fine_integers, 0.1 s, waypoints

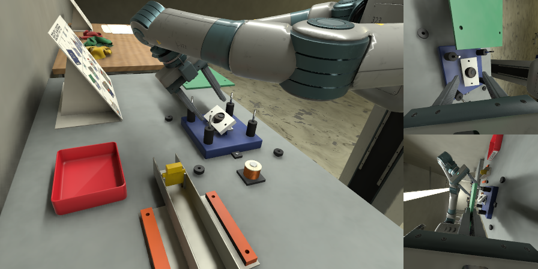R 613 -285 930, -23 97 0, 0 0 -100, 6. L 591 -22 905, -59 -14 -79, -76 -23 61, 71. Base. Camera 736 568 1175, -18 -84 -51, -98 17 7
61303,-28540,93022,-15643,-1838,1875,587,59053,-2198,90529,20584,-15538,-5596,7065,0,0,0

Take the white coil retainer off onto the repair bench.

61359,-28547,93263,-15484,-1822,1884,50,59053,-2198,90529,20669,-15602,-5542,6665,-23,-15,0
